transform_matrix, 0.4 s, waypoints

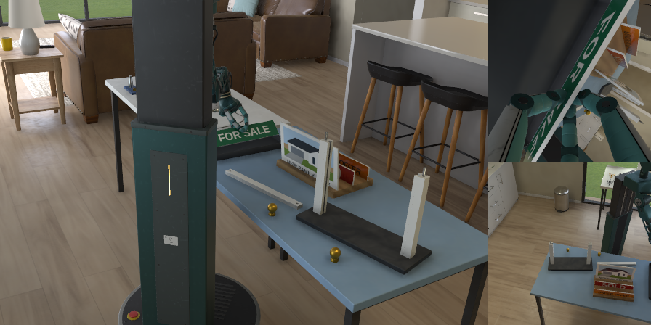R 494 -66 91, -41 -65 -64, -48 -45 76, 0, tips 0 -13 151, 5 3 152, -5 3 152. Base. Camera -1541 -537 890, 89 20 -41, 24 -97 3
matrix: 0.778 -0.477 -0.408 0.494 -0.615 -0.447 -0.650 -0.066 0.128 0.757 -0.641 0.091; gripper: 0.000; thumb: 0.000 -0.013 0.151; index: 0.005 0.003 0.152; middle: -0.005 0.003 0.152
base: 0.000 0.000 0.000

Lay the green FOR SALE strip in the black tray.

matrix: 0.772 -0.470 -0.428 0.493 -0.624 -0.439 -0.646 -0.068 0.116 0.766 -0.632 0.079; gripper: 0.042; thumb: 0.000 0.017 0.130; index: -0.030 -0.017 0.116; middle: 0.032 -0.018 0.114
